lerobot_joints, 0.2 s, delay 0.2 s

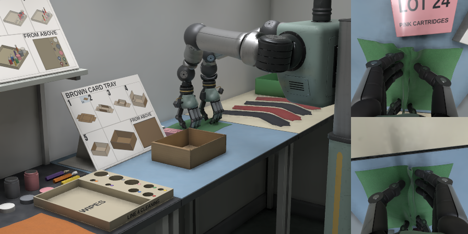R joints 96 0 -127 49 -66 29 -47, 659 -84 18, -4 -1 -100, -99 -17 4, 21, tips 0 -18 144, 23 20 146, 0 20 147, -23 21 146. L joints 98 4 -126 60 -63 26 -21, 635 79 17, -4 0 -100, 98 17 -4, 22, tips 0 19 144, 23 -21 146, 0 -21 146, -23 -21 146. Torso joints 686. Base. Camera -1010 1658 646, 71 -65 -25, -68 -74 -1
{"right_j1.pos": 95.6, "right_j2.pos": -0.2, "right_j3.pos": -127.1, "right_j4.pos": 48.7, "right_j5.pos": -65.6, "right_j6.pos": 29.2, "right_j7.pos": -46.8, "right_grip.pos": 16, "right_thumb_x.pos": 0.0, "right_thumb_y.pos": -18.3, "right_thumb_z.pos": 143.5, "right_index_x.pos": 23.0, "right_index_y.pos": 20.1, "right_index_z.pos": 146.3, "right_middle_x.pos": 0.0, "right_middle_y.pos": 20.0, "right_middle_z.pos": 146.5, "right_ring_x.pos": -23.0, "right_ring_y.pos": 20.6, "right_ring_z.pos": 146.4, "left_j1.pos": 98.1, "left_j2.pos": 3.8, "left_j3.pos": -126.2, "left_j4.pos": 60.0, "left_j5.pos": -62.9, "left_j6.pos": 26.0, "left_j7.pos": -20.9, "left_grip.pos": 18, "left_thumb_x.pos": 0.0, "left_thumb_y.pos": 18.9, "left_thumb_z.pos": 143.5, "left_index_x.pos": 23.0, "left_index_y.pos": -20.9, "left_index_z.pos": 146.4, "left_middle_x.pos": 0.0, "left_middle_y.pos": -21.0, "left_middle_z.pos": 146.4, "left_ring_x.pos": -23.0, "left_ring_y.pos": -21.3, "left_ring_z.pos": 146.3, "t1.pos": 685.5, "forward.pos": 0.0, "left.pos": 0.0, "turn_left.pos": 0.0}

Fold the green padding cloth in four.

{"right_j1.pos": 95.1, "right_j2.pos": -0.7, "right_j3.pos": -127.6, "right_j4.pos": 47.6, "right_j5.pos": -65.7, "right_j6.pos": 30.0, "right_j7.pos": -47.3, "right_grip.pos": 16, "right_thumb_x.pos": 0.0, "right_thumb_y.pos": -18.9, "right_thumb_z.pos": 144.5, "right_index_x.pos": 23.0, "right_index_y.pos": 19.7, "right_index_z.pos": 147.0, "right_middle_x.pos": 0.0, "right_middle_y.pos": 18.3, "right_middle_z.pos": 146.8, "right_ring_x.pos": -23.0, "right_ring_y.pos": 19.3, "right_ring_z.pos": 146.2, "left_j1.pos": 97.5, "left_j2.pos": 3.1, "left_j3.pos": -126.8, "left_j4.pos": 58.3, "left_j5.pos": -63.0, "left_j6.pos": 27.3, "left_j7.pos": -21.8, "left_grip.pos": 6, "left_thumb_x.pos": 0.0, "left_thumb_y.pos": 7.8, "left_thumb_z.pos": 139.8, "left_index_x.pos": 23.0, "left_index_y.pos": -13.8, "left_index_z.pos": 144.7, "left_middle_x.pos": 0.0, "left_middle_y.pos": -14.0, "left_middle_z.pos": 144.6, "left_ring_x.pos": -23.0, "left_ring_y.pos": -14.3, "left_ring_z.pos": 144.5, "t1.pos": 685.0, "forward.pos": 0.0, "left.pos": 0.0, "turn_left.pos": 0.0}
